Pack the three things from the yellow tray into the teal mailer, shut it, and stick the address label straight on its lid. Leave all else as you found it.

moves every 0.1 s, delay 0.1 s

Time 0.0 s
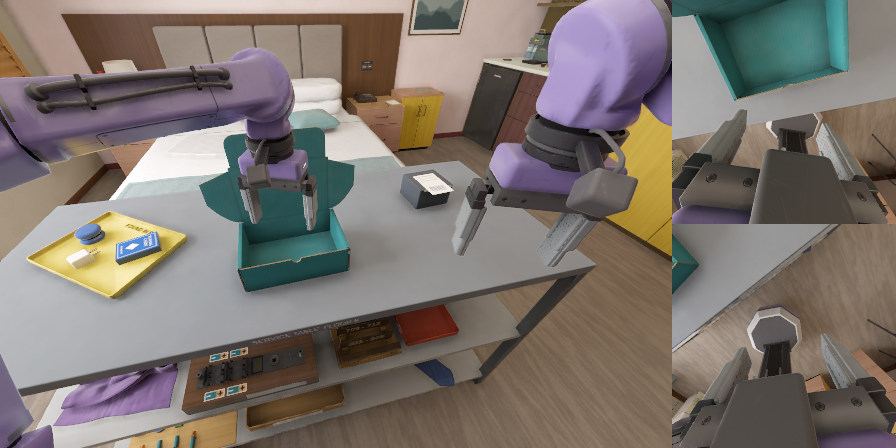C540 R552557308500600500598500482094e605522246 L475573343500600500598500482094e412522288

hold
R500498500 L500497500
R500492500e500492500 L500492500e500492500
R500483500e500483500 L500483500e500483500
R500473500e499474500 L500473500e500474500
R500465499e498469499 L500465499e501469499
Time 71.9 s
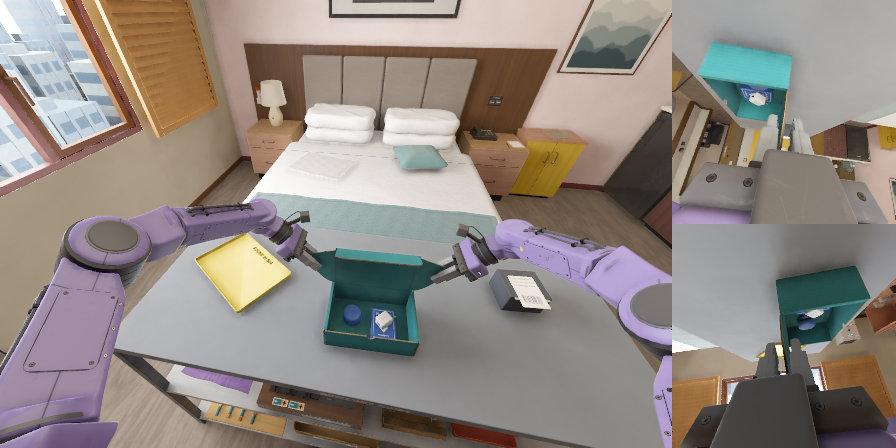C540 R567641366432573508489501401016e596564286 L487641377567573489517499599016e417565315

R500500499500500500497 L500500499500500500497
hold
R500499499500500500497 L500500500500500500497
hold
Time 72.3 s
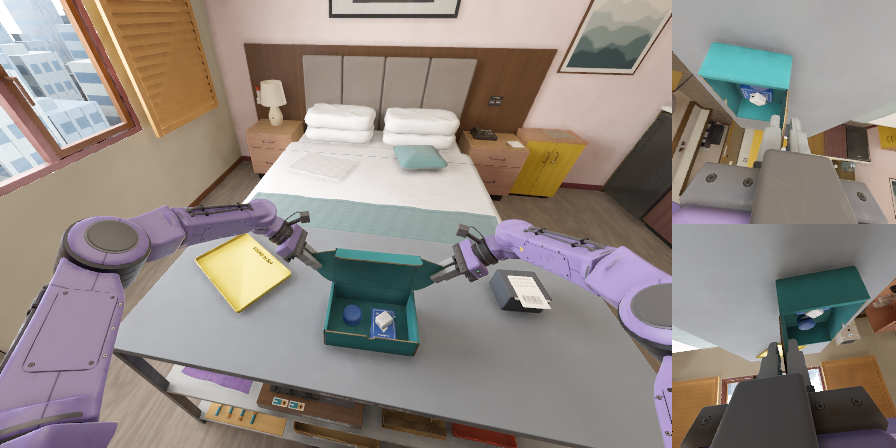C540 R567641366432573508489501401010e597564286 L487641377567573489517499599010e417565315

R500499500500500500497 L500500500500500500497
hold
R500500500
hold
R500500500500500500497 L500500500500500500497
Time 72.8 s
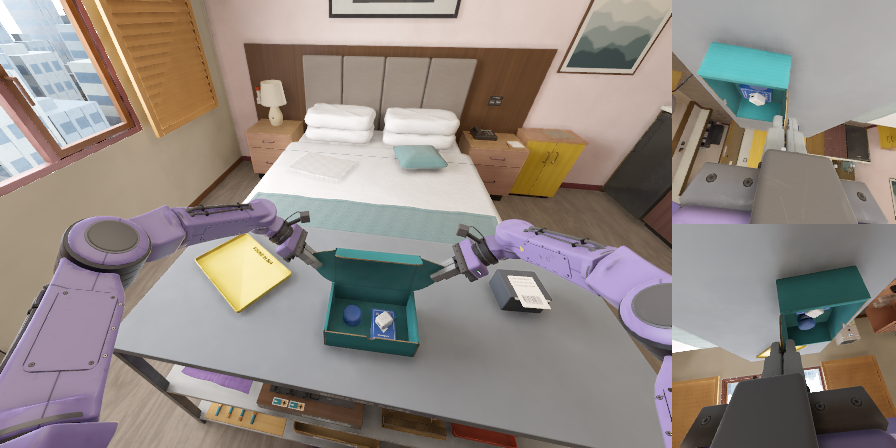C540 R567641366432573508489501401007e597564286 L487641377567573489517499599007e417565315

hold
hold
R500500500500500500506 L500500500500500500506e504495500
Le511488501
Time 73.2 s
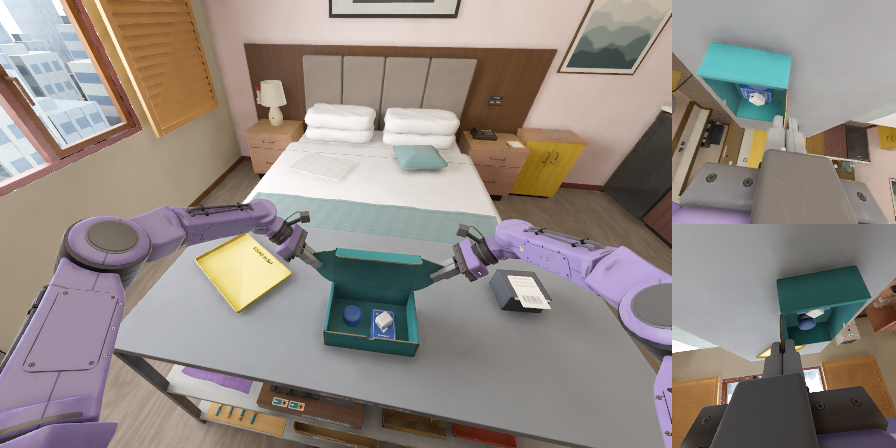C540 R567641366432573508489501401006e597564286 L487641377567573489517499599006e417565315

Le518482502
Le523479502
Le528478502
Le530479501
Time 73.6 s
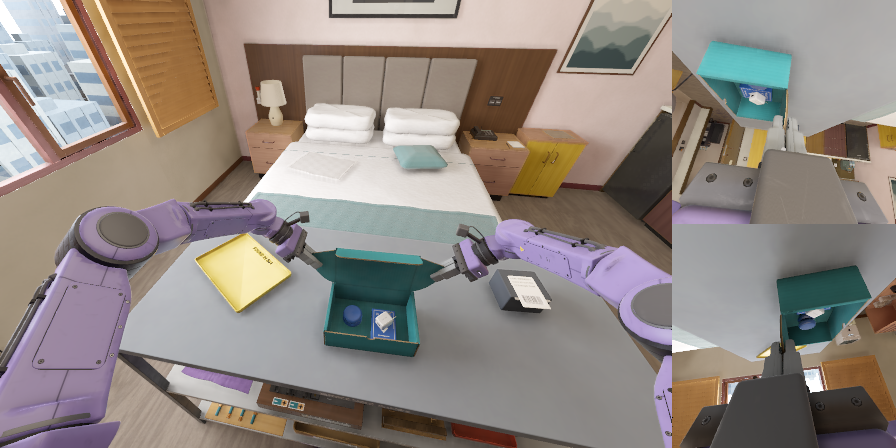C540 R567641366432573508489501401006e597564286 L488641377568573489517499599006e421561315

Le533481501
Le535483500
R500500499500501500500 L500500500500499501500e531485499
R500500498500504500500 L499500499500496501500e520485497
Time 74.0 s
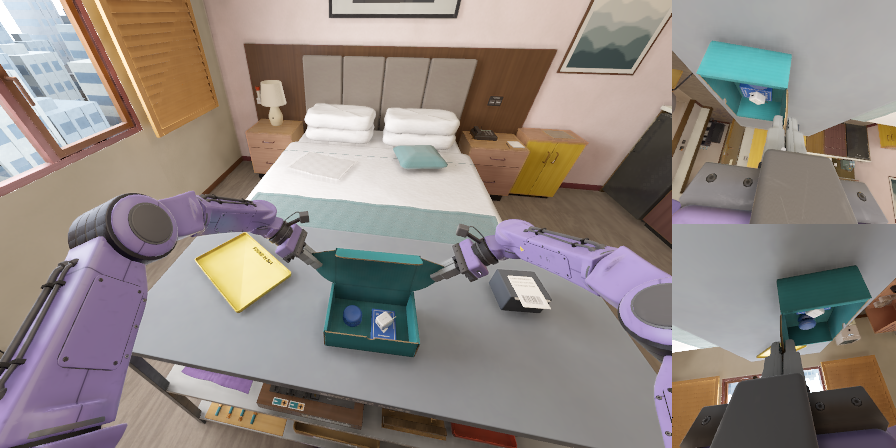C540 R567641366432573508489501401006e597564286 L487641377568572489517499599006e430555316

R499500496500509500500 L500500497500492501500
R498500494500514500500 L500500494500486501500
R497500492500519500500 L500500491500480501500
R497500491500523500500 L500500490500476501500
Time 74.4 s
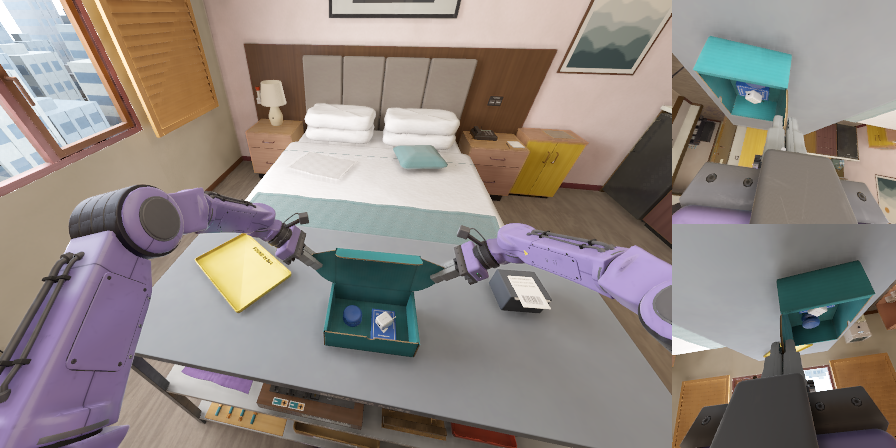C540 R567641365433573515480501402006e599561284 L487641376569573495508499600006e434551315

R496500490500525500500 L501500489500474500500
R495500490500526500500 L502500488500474500500
R494500490500527500500 L503500488500474500500
R493500490500527500500 L504500488500474500500
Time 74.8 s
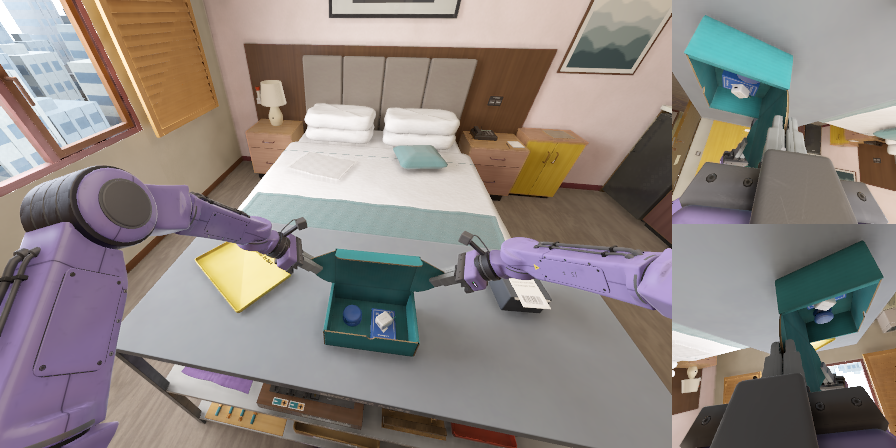C540 R566641362439573531455501410006e603552278 L487641373568572514481499598006e430542310

R492500490500527500500 L505499489500473500500
R492499491500526500500 L506500489500473500500
R491499492500526500500 L507500489500474500500
R491499492500526500500 L509501488499474500500
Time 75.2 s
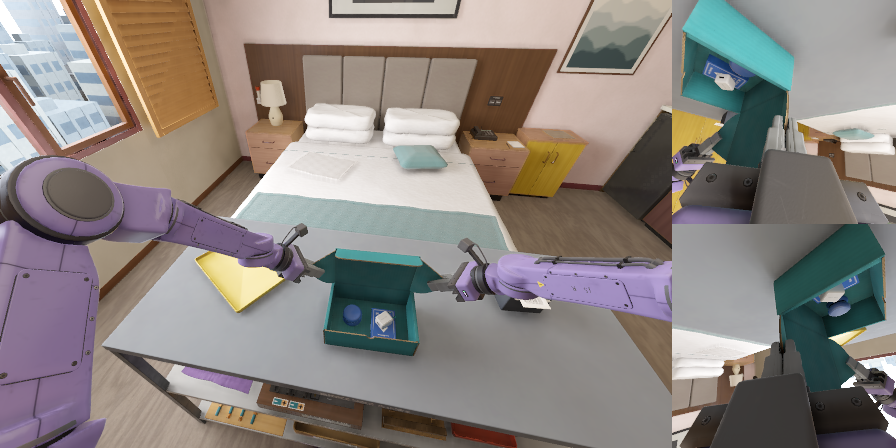C540 R564641359450573547432501427006e605546273 L488641370561572532454499589006e424538307

R490499493500526500500 L508500488499475500500
R489500494500526501500 L506500490499474499500
R488500495499526501500 L505499493500474499500
R488500496499526501500e499501502 L507499495500473499500
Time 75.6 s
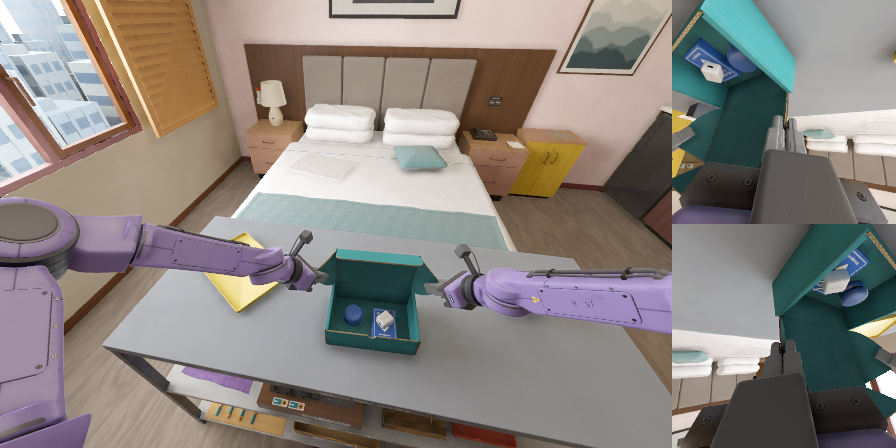C540 R562641357465572560414501448006e607543270 L491641366550573547432499573006e406551306

R489500496499526501500e494500506 L509498496500473499500
R489500497500526501500 L511499496501473499500
R488499498500526500500 L511499496501473499500
R487499498500527500500 L511499496501473499500
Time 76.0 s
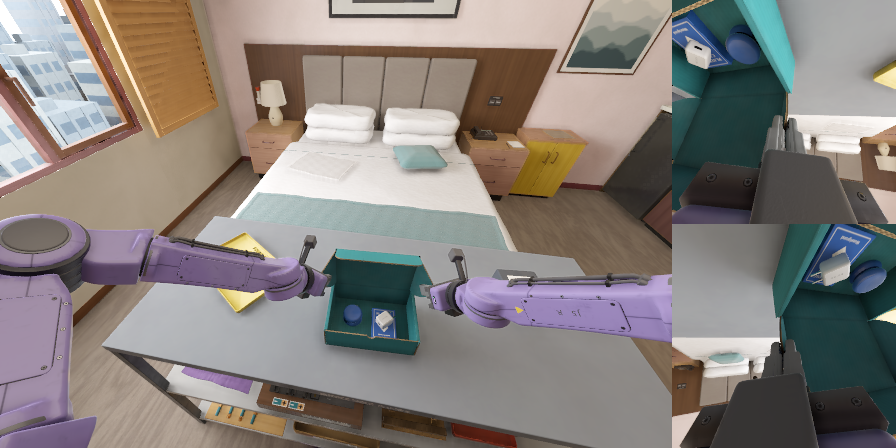C540 R558641356482573566404500474006e606544271 L493641365535573559414499552006e404559308

R488499499500527500500 L511499497501473499500
R488499500500527501500 L512499498501473499500
R488500500502525501500 L511499498502474499500
R489501499504523500500 L511500496503476498500
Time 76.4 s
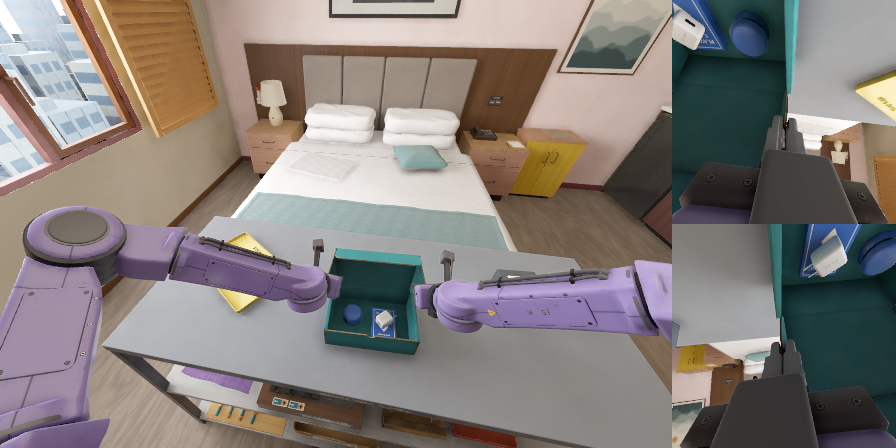C540 R555641355501573569400500501006e601544276 L496641363517573566403499526006e414559312

R491503495508519499500 L508503494508480498500
R494506491514512498500 L504507490514487497500
R496510488520507498500e481512517 L501510487520493497500
R497512486524503497500 L499512486524497496500
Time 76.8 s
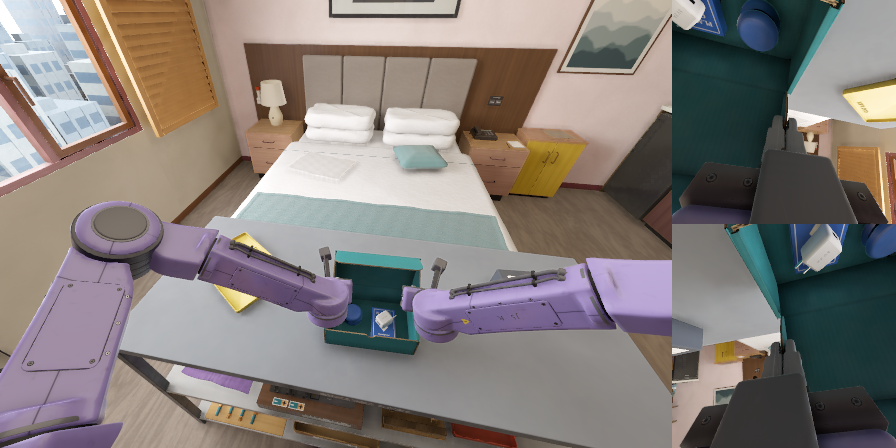C540 R553643354515566573402500520006e593545281 L498642362505566575400500506006e425559316

R497514486526501497500 L499514486526499496500
R497515486526500497500 L499515486526500496500
R497516488526499496500 L498517487526501497500
R498517488526498496500 L498518488526502498500
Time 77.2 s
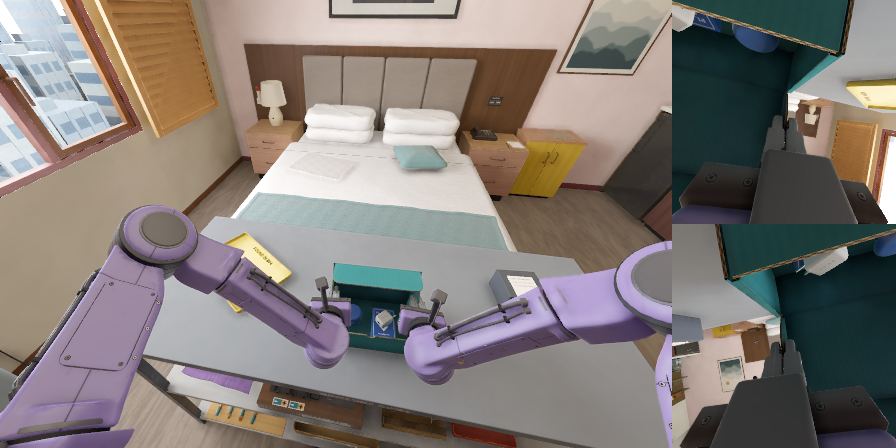C540 R552647350518544588402498521006e586551288 L498647358506544589400503505006e434562318

R499518489525497495500 L497518490526503499500
R500518491525496494500 L497518491525504499500
R501515492522495494500 L497516493523504500500e552525493
R500512494517496495500 L498513495518504500500e545522491
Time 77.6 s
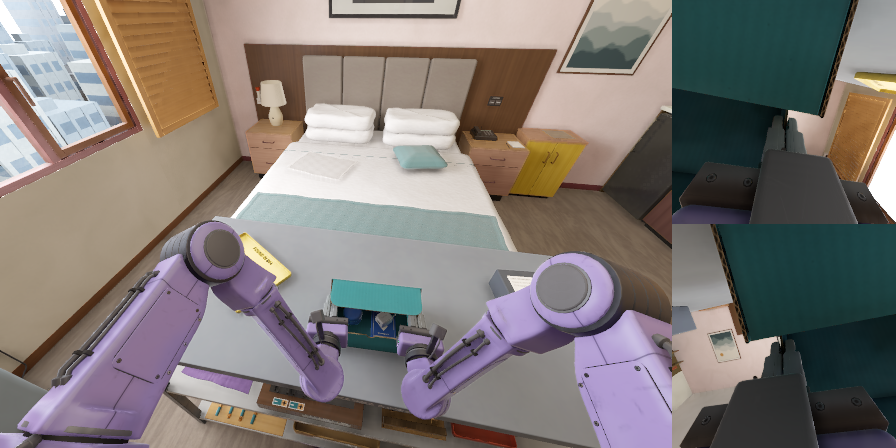C540 R552652347516518597402498517006e573561294 L497652355510519598401503510006e450569318

R500508496511497497500 L499508496512503501500e530515493
R500504498506499498500
L500502498503500500500
hold
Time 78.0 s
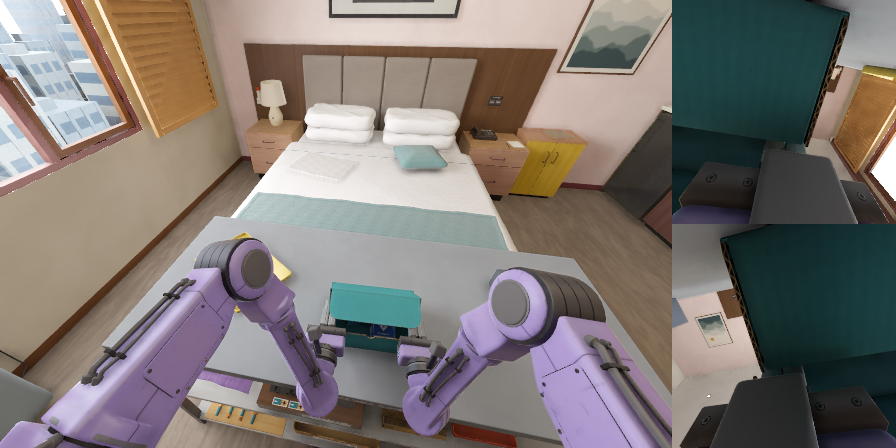C540 R552655346514506599401499514006e564570297 L496655353513506599401501513006e461574316

hold
hold
hold
L500500500500500500511
hold
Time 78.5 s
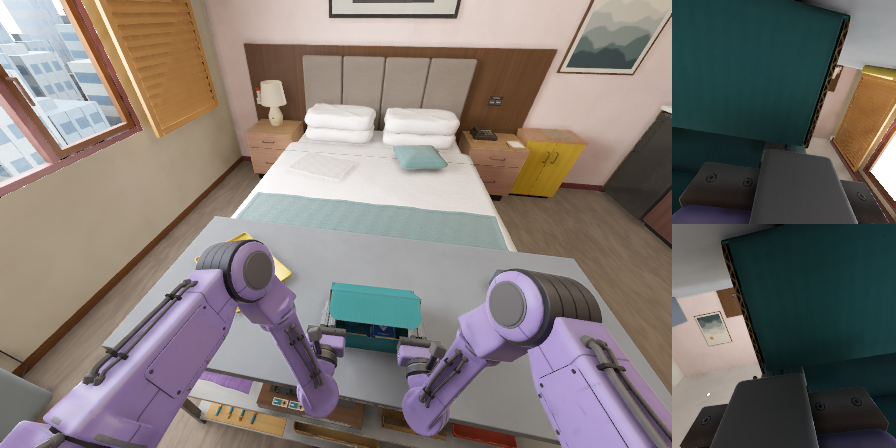C540 R552655346514505599401500514006e563570297 L496655353513505599401501513006e461575316

hold
hold
L499499495500500501500
L497499485498500501500
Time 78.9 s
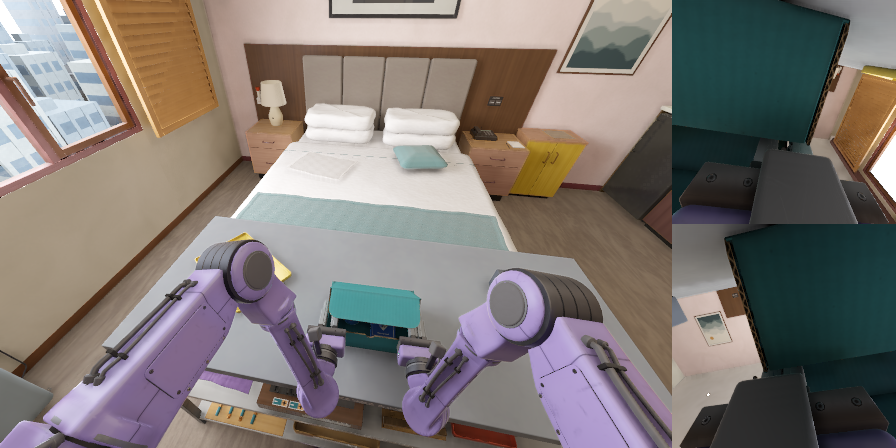C540 R552655346514505599401500514006e563570297 L497655353513505599401501513017e461575316

L492498472494500502500
L484497460489501502500
L472496463484500502533
L458496476480499502500
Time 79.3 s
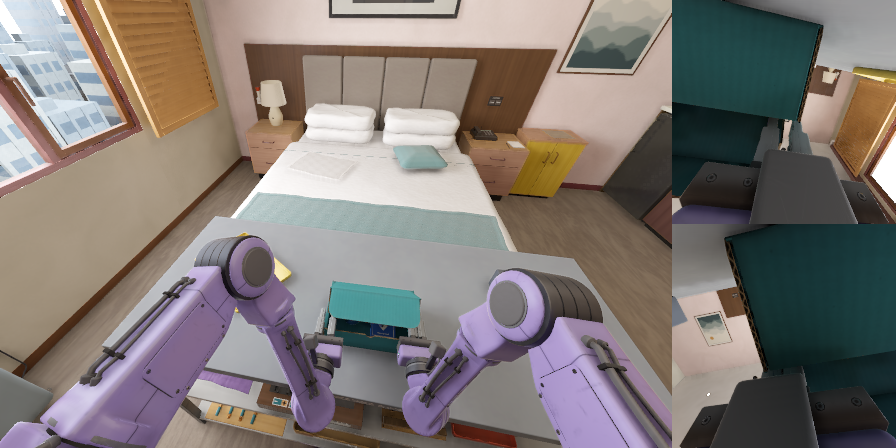C540 R552655346514505599401500514006e563570297 L494654345513512598401500513017e462572316

L455492492479495500500
L463487504479490497500
L477480509480486494500
L488476512481483492500
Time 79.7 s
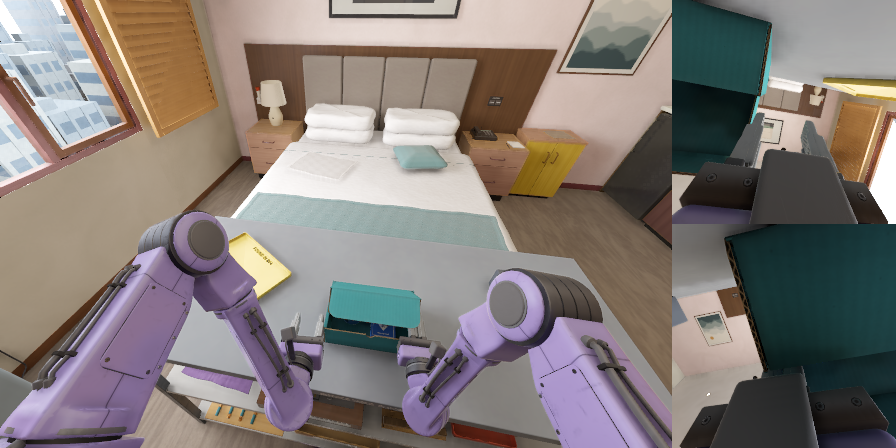C540 R552655346514505599401500514006e564570297 L482652342508533594400502507050e445564318

L494473513482481492500
L496472513483480492500
L496472513483480492500
L496472514483480492500
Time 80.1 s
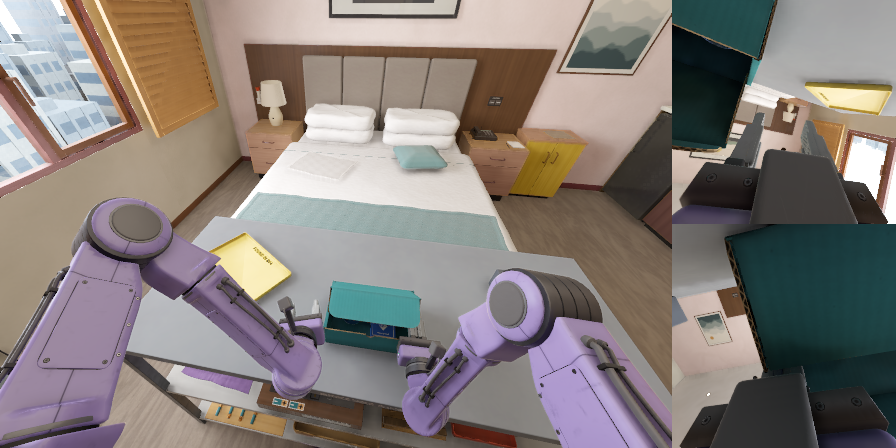C540 R552655346514505599401500514006e563570297 L479644346493550586401510486050e427558316

L496473513483480492500
L497472513483480492500
L497473512482480492500
L498473511482480492500
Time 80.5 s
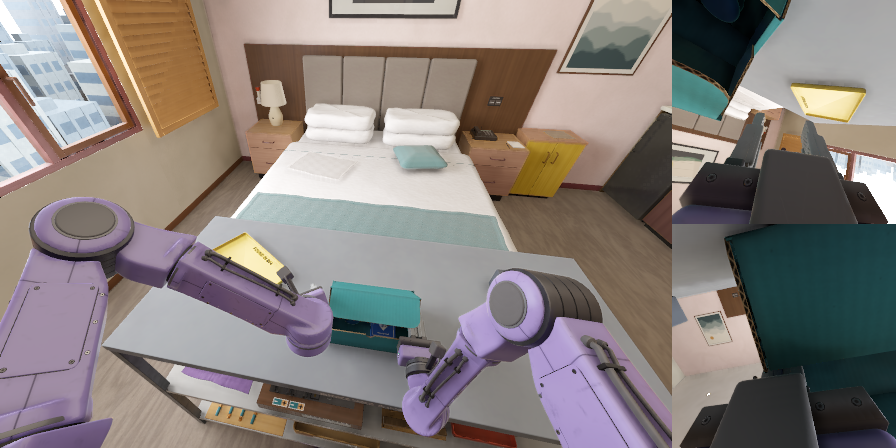C540 R552655346514505599401500514006e563570297 L478636350481566573408513464050e418556313

L500475510482480492500
L504477509483480492500
L510482507483480492538
L516487505483480492500
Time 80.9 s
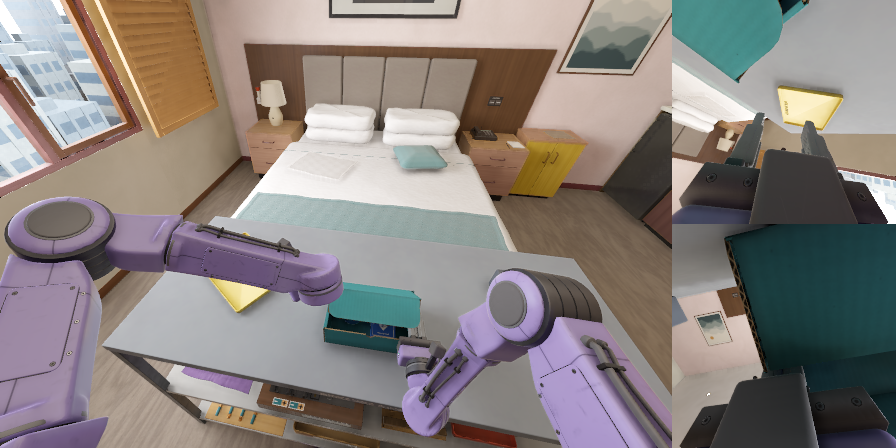C540 R552655346514505599401500514006e563570297 L478628353473579555419512443050e415555312

L524493502483480492500
L530499499483480492500
L536503497483480492500
L540507496483480492500
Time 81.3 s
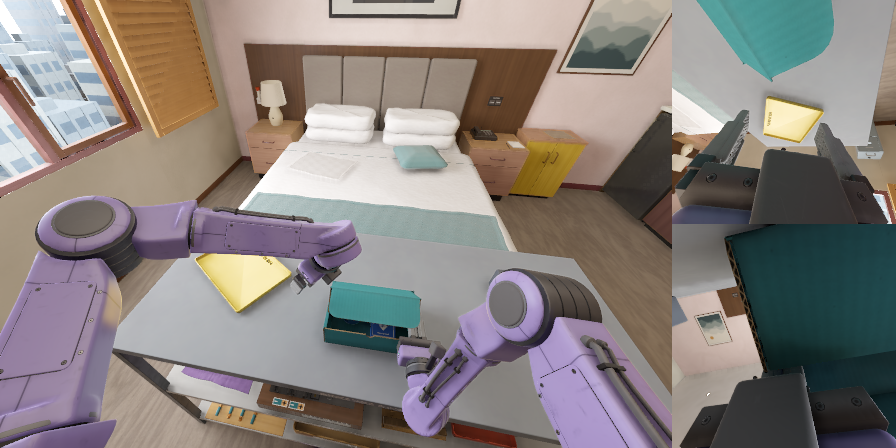C540 R552655346514505599401500514006e563570297 L485626354471590533433506426088e421556314

L542508496483480491500
L543508496483480491500
L543508496483480491500
L544508495483480492500
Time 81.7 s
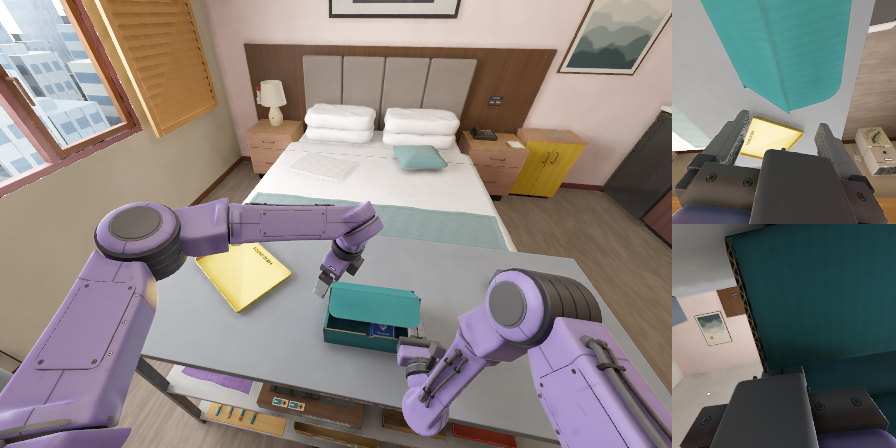C540 R552655346514505599401500514006e563570297 L497628353474596511451496413088e432561317

L544508495483480492500
L544508495483480492500
L544507496483480492500
L543508496483481492500
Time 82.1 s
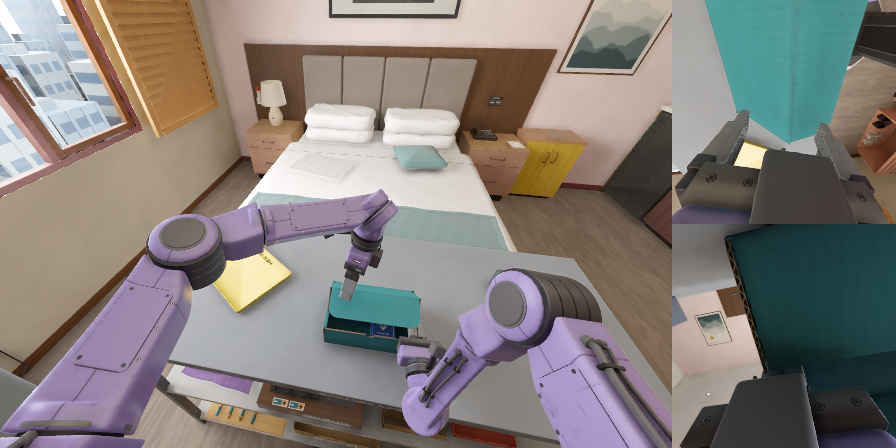C540 R552655346514505599401500514006e563570297 L510631351482598488469483406088e445567318

L539510496485483492500
L532514494488486494500
L521518493492490496500
L512523492
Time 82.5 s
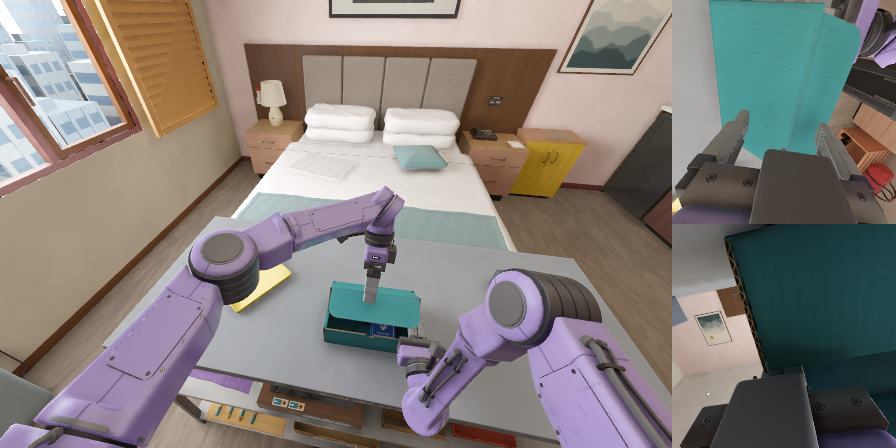C540 R552655346514505599401500514006e563570297 L522634350493595471484470406088e457573317

L504523493498497498500
L501520494
L500515496501499499500
L500512498503500499500
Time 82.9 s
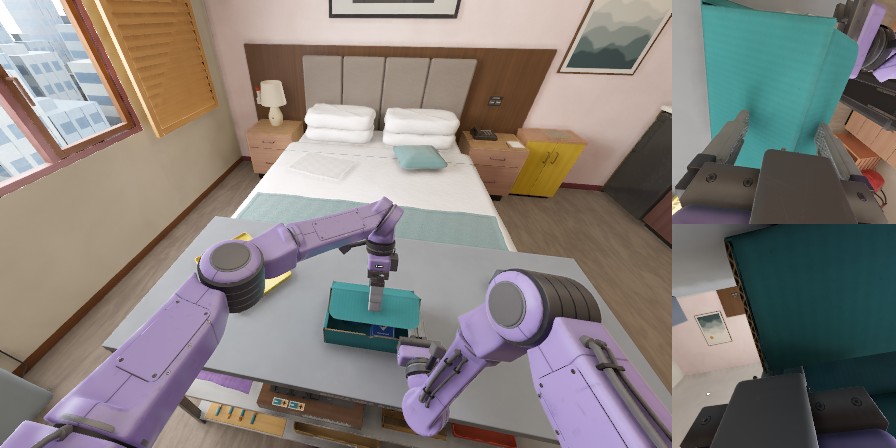C540 R552655346514505599401500514006e563570297 L524640348496595468487467406088e459578316

L500510501506500499500
R500500500 L500510503507500499500
L500510505507500499494
L500510506506500500500
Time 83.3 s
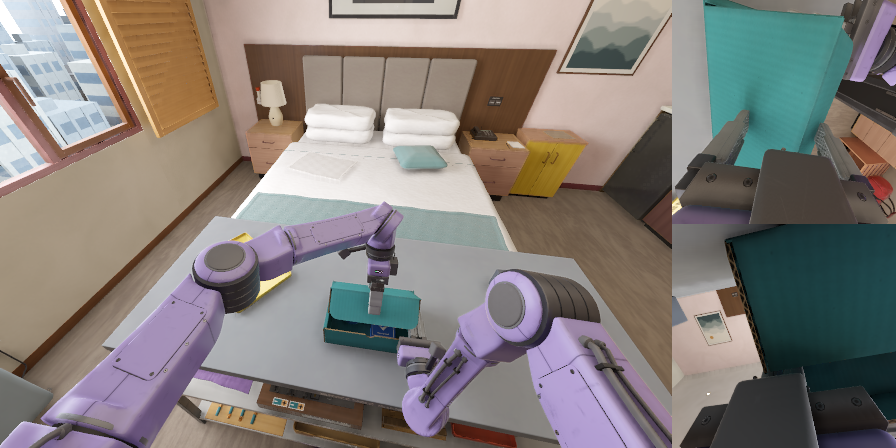C540 R552655346514505599401500514006e563571297 L524642348496596473487473405088e457579317

L500509507505500500490
L500509506504500500500
L500508505503500500492
hold
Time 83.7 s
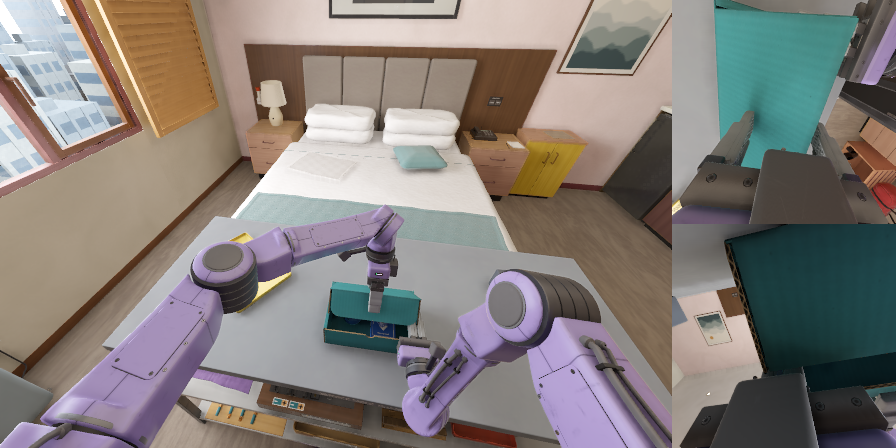C540 R552655346514505599401500514006e563571297 L524644350497598479487479403069e456580317

L500506502500500500500
hold
hold
L499504501
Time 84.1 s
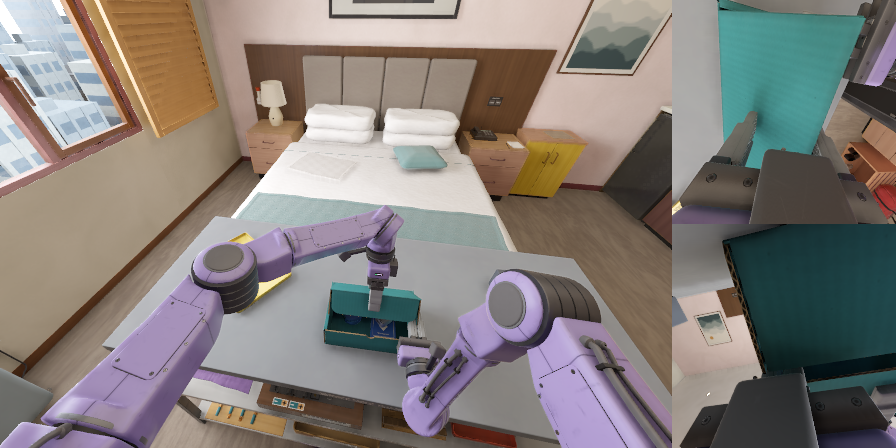C540 R552655346514505599401500514006e563571297 L524644351497598479487479403069e456580317

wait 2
R500500500500500500511
hold
R500500500
hold
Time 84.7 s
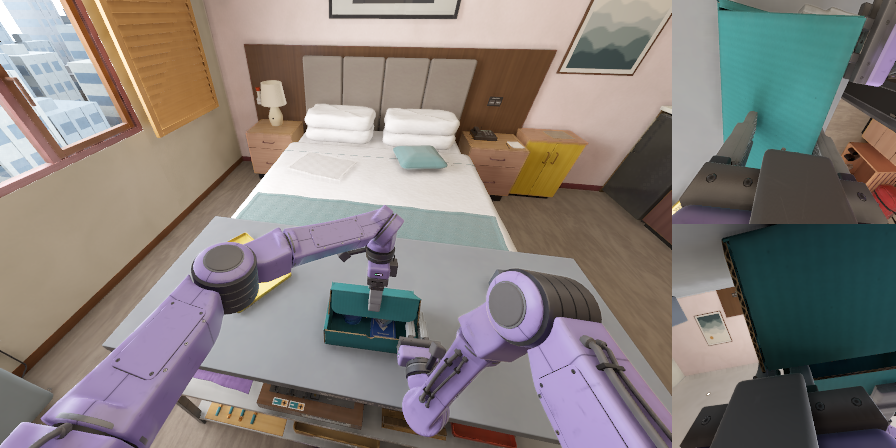C540 R552655346514505599401500514017e563571297 L524645351497598480487479403069e456580317

R499500496499500500500
R498500487497500500500
R499499474494500500500
R503498460490500501500e498483498
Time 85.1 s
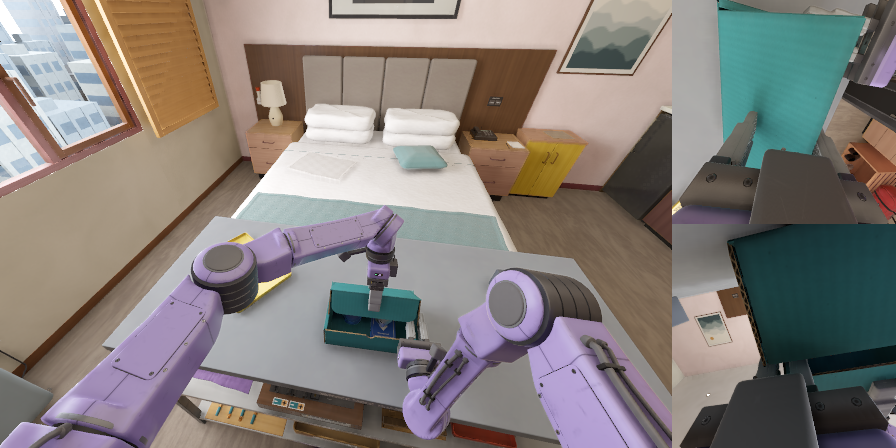C540 R552655344514506599401500514017e563570297 L524645351497598480487480403069e456580317

R515498457486499501500
R533498465482499501500
R547497479483499497519 L499504500501500500500
R554496490487498491500 L499506500503500500500
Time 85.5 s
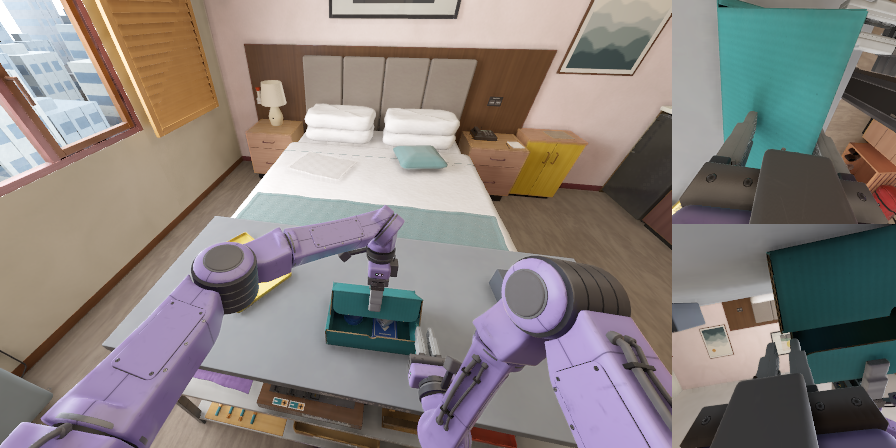C540 R557654332513521597401501513020e566564296 L525644351497598480487480403069e456580317

R551495499493496485500e518476492 L500508497506500500500
R547493505497494480500 L499511496509500499500
R544492509500493477500 L498514495513500498500
R543491510501493475500 L497516495516500498500
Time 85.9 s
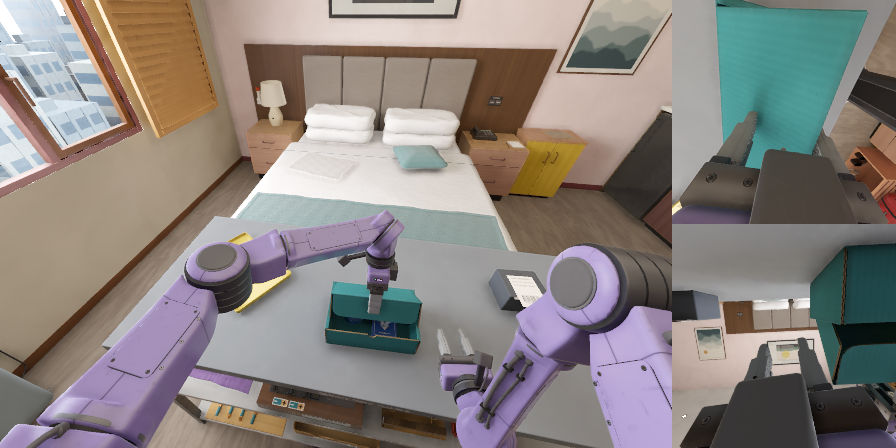C540 R572652331512527596402517508036e574556293 L524646350498599487487487402069e453580318

R543491511502493475500 L498517494518500498497
R543491511502493475500 L499518494518500498500
R543491511503492475500e491506503 L499518494518500498497
R543491511503492475500e491508504 L499520494518501498500
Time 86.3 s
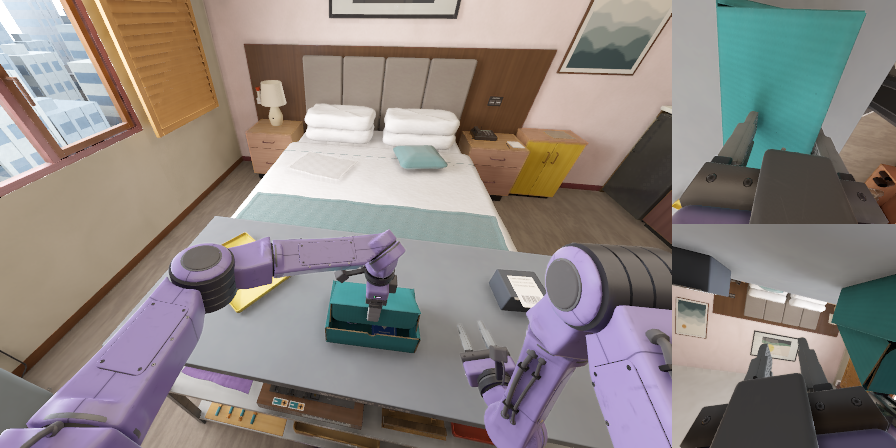C540 R585650334511522597409542501036e572555293 L524651348500600506487506401066e446582319

R542491511502492475500e492511504 L498518492512501498500
R542491511502493475500 L498515489501501499500
R542492511502493475500 L498511486491500501508
R543494510502493475500 L498509486484500502500
